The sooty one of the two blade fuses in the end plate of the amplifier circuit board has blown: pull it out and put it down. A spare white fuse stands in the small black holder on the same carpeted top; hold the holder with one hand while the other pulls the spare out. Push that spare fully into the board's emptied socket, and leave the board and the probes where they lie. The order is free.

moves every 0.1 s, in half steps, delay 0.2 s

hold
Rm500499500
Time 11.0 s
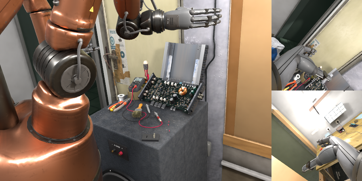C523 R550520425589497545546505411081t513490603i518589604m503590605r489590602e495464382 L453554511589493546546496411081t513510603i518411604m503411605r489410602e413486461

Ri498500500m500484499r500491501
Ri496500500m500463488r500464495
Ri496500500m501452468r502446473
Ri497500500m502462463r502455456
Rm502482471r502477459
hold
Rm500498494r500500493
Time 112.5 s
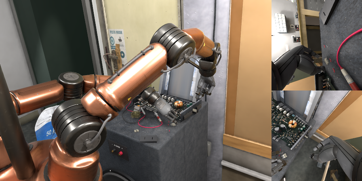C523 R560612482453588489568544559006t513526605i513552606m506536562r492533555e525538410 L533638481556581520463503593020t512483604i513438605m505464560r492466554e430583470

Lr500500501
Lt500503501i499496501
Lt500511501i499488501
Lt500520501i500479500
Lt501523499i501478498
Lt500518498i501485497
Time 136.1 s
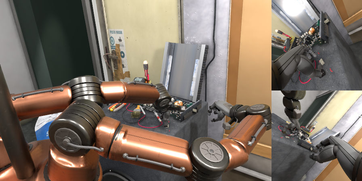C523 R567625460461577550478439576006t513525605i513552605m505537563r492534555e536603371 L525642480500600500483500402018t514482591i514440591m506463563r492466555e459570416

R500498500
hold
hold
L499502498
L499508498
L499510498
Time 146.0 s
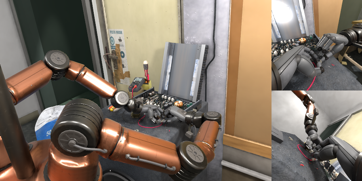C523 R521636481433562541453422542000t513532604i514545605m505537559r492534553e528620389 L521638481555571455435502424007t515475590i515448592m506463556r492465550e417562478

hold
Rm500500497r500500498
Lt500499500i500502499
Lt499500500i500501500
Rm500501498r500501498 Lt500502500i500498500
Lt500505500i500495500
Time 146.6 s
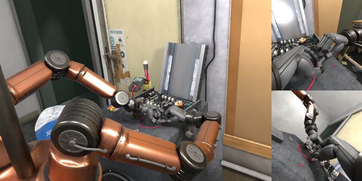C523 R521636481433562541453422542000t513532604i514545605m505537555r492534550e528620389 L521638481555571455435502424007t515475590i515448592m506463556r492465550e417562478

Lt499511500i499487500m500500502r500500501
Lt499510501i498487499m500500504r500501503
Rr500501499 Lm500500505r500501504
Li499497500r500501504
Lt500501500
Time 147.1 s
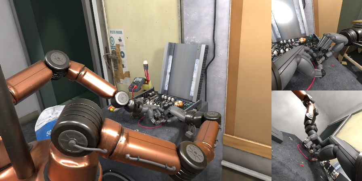C523 R520636481433562541453422542000t512532604i514545605m505538553r492535548e528619389 L521639481554571455435502424021t514484590i515438592m506463558r492465551e417562478

Lm500500501r500500502
hold
Lm500500501
L498498501
L495498504
L492496509
L486494515
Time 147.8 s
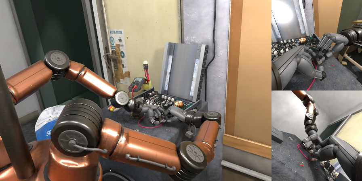C523 R521636481433562541453422542000t512532604i514545605m505538553r492536547e528619389 L520638481554571455435502424026t513487591i514435592m506463562r492466555e417562478

L483492518
L483492518
L485494514
L490496510
L494498505
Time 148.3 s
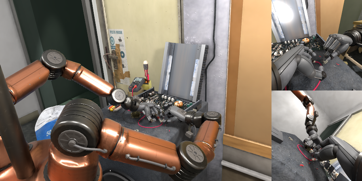C523 R520636481433562541453422542000t512532604i514545605m505538553r492536547e528619389 L516637486555571455435502424026t513487591i514435592m506463562r492466555e412561480

L497498502
hold
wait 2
R505492496 L498496501
R511484494 L495492504
R521472492 L490484507
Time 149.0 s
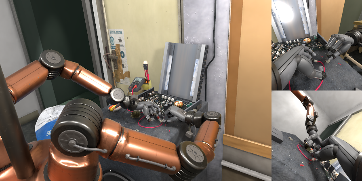C523 R521636481433562541453422542000t512532604i514545605m505538553r492536547e528619389 L516637486554571455435502424026t513487591i514435592m506463562r492466555e411561481

R531464492 L487478510
R534464495494508499500 L484472512
R534470502490516500500 L484468515503500500500
R530480507486524501500 L488470517505500504500
R527488512483528500500 L493476518508502504500
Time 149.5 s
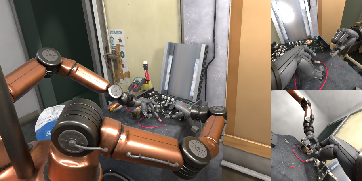C523 R527629480434563541454423544000t512532604i514545605m505538553r492536547e531615388 L513632489554571455435502424026t513487591i514435592m506463562r492466555e408558482

R524494515483530500500 L500482517512504506500
R525496516482532499500 L506486518513504508500
R525494516482532499500 L510488517514504509500
R524494515483530500500 L510488520514502509500
R524494515483530500500 L510490520516502508500
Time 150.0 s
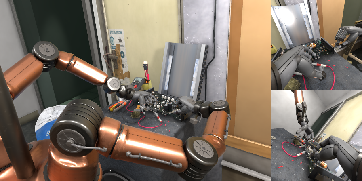C523 R535626484447571547470433568000t512532604i514545605m505538553r492536547e534609379 L512626494550578461433506426026t513487591i514435592m506463562r492466555e410551479

R525494516482530499500t502509497 L509490518516504508500
R523492518482530499500e512464486 L510490517514504509500
R523494518482532499500 L510490517514504509500
R525494516482532499500 L510490517516504508500
R525492516482530499500 L509490518516504508500
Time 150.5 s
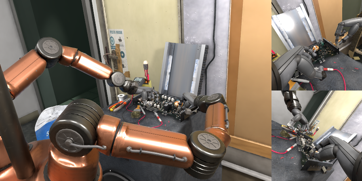C523 R542625488460579547491446584000t513532604i514545605m505538553r492536547e537600375 L515624499542586471430510429026t513487591i514435592m506463562r492466555e416547474

R523492518483530500500 L512492519514502509500
R523494518483530500500 L513494518514502509500
R523494518482530499500 L515496516516504508500
R523492518480530500500 L516496518516504508500
R522492519480530500500 L518498517514504509500
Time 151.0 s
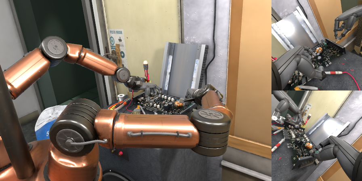C523 R548624492471586543514459590000t513532604i514545605m505538553r492536547e541584377 L517623504535592481427514433026t513487591i514435592m506463562r492466555e421546470

R523494518482530499500 L519500516514504509500
R524492519482530499500 L522502516516504508500
R524492519483532500500 L524504515516504508500
R526494518483532500500 L524506515516502508500
R528498517482532499500 L525508514516502508500
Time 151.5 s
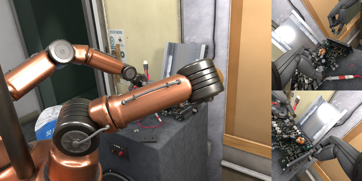C523 R555623498483593532541477588000t513532604i514545605m505538553r492536547e535549396 L523623509526596495423518439026t513487591i514435592m506463562r492466555e430550465

R525512516480530500500 L525508514516504508500
R523526518482528499500 L524508515513504508500
R518540514483524498500 L520506513512502506500
R516542511486520498500 L517504510509502506500
R510532507492514499500 L512502506508502504500
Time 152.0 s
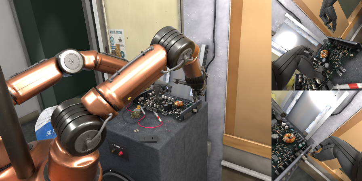C523 R562626502490597521564490576000t513532604i514545605m505538553r492536547e522541418 L529625514519598507420520444026t513487591i514435592m506463562r492466555e437559461

R506520505494508499500 L505502504
R501510502497504500500 L501500502
hold
hold
hold
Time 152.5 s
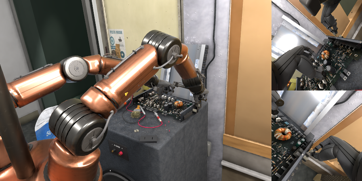C523 R564632504492598516571494571000t513532604i514545605m505538553r492536547e518543425 L531626515517598511419520445026t513487591i514435592m506463562r492466555e439563460

hold
hold
L500498500
hold
L500498500
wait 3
Lt500501503i500497504m499500504
Lt501507510i501490511m499497519
Lt501515513i503482513m499478537
Lt501521509i504481508m500456538
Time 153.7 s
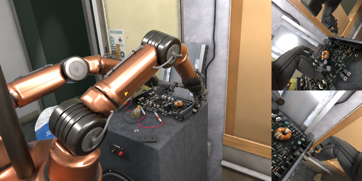C523 R564633504492598516571494571000t513532604i514545605m505538553r492536547e518543425 L531626515517598511419520445029t514489594i513431596m505464568r492466555e439563460

Rt503508498 Lt500517504i505490503m499452525
Lt499510500i504495499m502468507
Lt498504499m501483500
hold
Lt499501500i501498500
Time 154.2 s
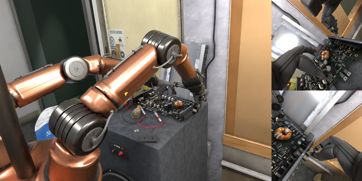C523 R564633504492598516571494571000t513532605i514545605m505538553r492536547e518543425 L531626515517598511419520445081t514510603i519412604m505415605r492466555e439563460

hold
hold
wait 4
Rt501508497
hold
Lt500496501i500503501m500502500
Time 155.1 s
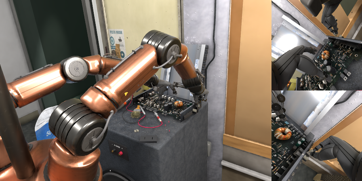C523 R564633504492598516571494571000t514532605i514545605m505538553r492536547e518543425 L531626515517598511419520445081t513511603i520410604m505411605r492466555e439563460

L500502500t500484501i500515501m500512500
L499506498t500484501
L499512498t500487500i500512500m500512500
L499518498t500499500i500499500m500501500
L499524498501500502500t500491500i500505500m500507500r500500499
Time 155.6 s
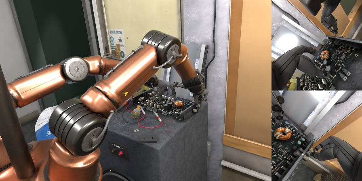C523 R564633504492598516571494571000t513532604i514545605m505538553r492536547e518543425 L531626515517598511419520445065t513499605i520423606m505420605r492466555e439563460

L498524497t500497500i500504500m500505500r500501500
L499524498t500497500i500503500m500505500
L499524498t500496500i500501500m500502500r500500501
L500524500t500501500i500501500m500501500
L501524502
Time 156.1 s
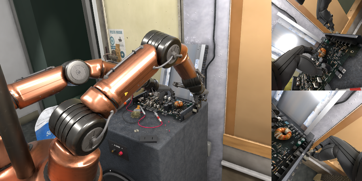C523 R564633503492598516571494571000t513532604i514545605m505538553r492536547e518543425 L531633515516598512419520445051t513491605i520428606m505428605r492467555e440567460

L501518502
L500512500
L500504500
L500502500
hold
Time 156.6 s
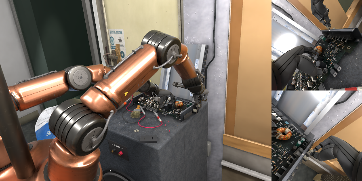C523 R564633504492598516571494571000t513532604i514545605m505538553r492536547e518543425 L531638515516598512419520445050t513492605i520429606m505429605r492466556e441572460

hold
Lt500498500i500502500m500502500
Lt500488500i500512500m500512500
Rt501508498i502492497
Lt500499500i500511500m500512500
Lt501493499i499501499m500502498r500500499
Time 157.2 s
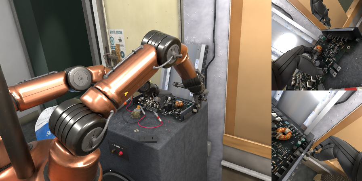C523 R564633504492598516571494571000t513532604i514545605m505538553r492536547e518543425 L531638515516598512419520445045t513490605i520432606m505432605r492466556e441572460

Lt501481496i499505498m500506497r500500497
Lt502470493i498508498m500509496
R500498500 Lt502472494
Lt503472493i498513497m500514496r500500498
Lt503473493i498514497r500500498
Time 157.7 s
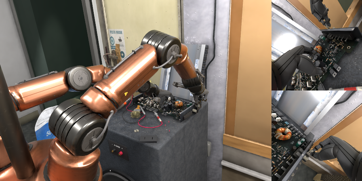C523 R564633504492598516571494571000t513532605i515545605m505538553r492536547e518543425 L531638515516598511419520445041t512487604i520435605m505434605r492466553e441572460

Lr500500498
Lr500500498
hold
Lr500500498
L500500500
L500502500r500499498
L499506498
L499508498
L499510498
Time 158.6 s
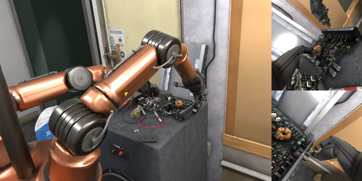C523 R564632504492598516571494571000t513532605i515545605m505538553r492536547e518543425 L531638515516598512419520445040t512487604i520435605m505434605r492466549e441572460

Lm500515496r500499499
Rt502509497i500492497
hold
hold
R498504501500502500500
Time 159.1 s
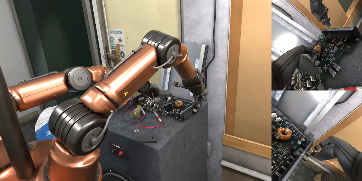C523 R564632503492598516571494571000t513532605i514545605m505538553r492536547e518543425 L531638515517598512419520445040t512487604i520435605m505433605r492464547e441572460

R497508502498504501500
R496512501497506502500
R496512501498506504500
R495510504498504504500
R498506501498504501500
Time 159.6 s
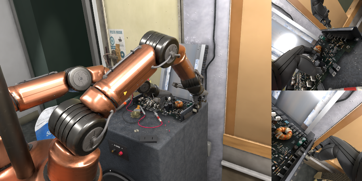C523 R563635504491598515573496568000t513532605i514545605m505538553r492536547e517544427 L531638515517598512419520445040t512487604i520435605m505433605r492464547e441572460

R500502500
hold
hold
R500500500
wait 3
R500502500
hold
R498504501
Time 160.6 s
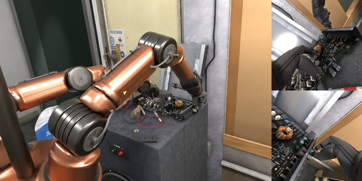C523 R563636504491599514574497567000t513532605i514545605m505538553r492536547e516544429 L531638515517598512419520445040t512487604i520435605m505433605r492464547e441572460

R498504501
R500506500
hold
R500506500498500501500
R500500500500500500500 L500500500
